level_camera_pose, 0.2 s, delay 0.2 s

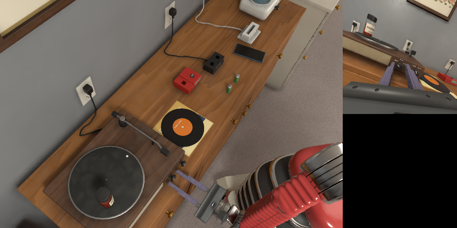R 58 975 315, -82 -1 57, 55 -25 79, 38. Camera 1016, 4 86 51, 100 -4 0
R514744329418499557555475579038

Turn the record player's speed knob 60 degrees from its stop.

R513744330418499557555475579010
